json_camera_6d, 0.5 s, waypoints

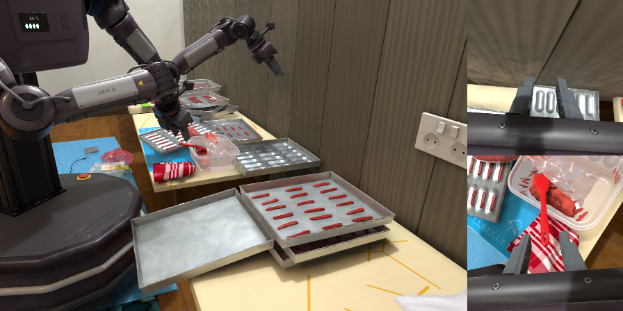R -166 -67 1041, 13 53 84, 82 42 -39, 36. L 170 -316 1246, 64 66 40, 33 24 -91, 28. Camera 481, 0 -92 -38
{"right": {"position": [-0.166, -0.067, 1.041], "rotation": [0.559, -0.734, 0.385, 0.819, 0.418, -0.392], "gripper": 0.036}, "left": {"position": [0.170, -0.316, 1.246], "rotation": [0.695, -0.716, 0.064, 0.331, 0.240, -0.913], "gripper": 0.028}}

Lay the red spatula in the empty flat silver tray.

{"right": {"position": [-0.160, -0.039, 1.085], "rotation": [0.558, -0.735, 0.385, 0.820, 0.418, -0.391], "gripper": 0.036}, "left": {"position": [0.170, -0.316, 1.246], "rotation": [0.694, -0.717, 0.065, 0.331, 0.239, -0.913], "gripper": 0.028}}
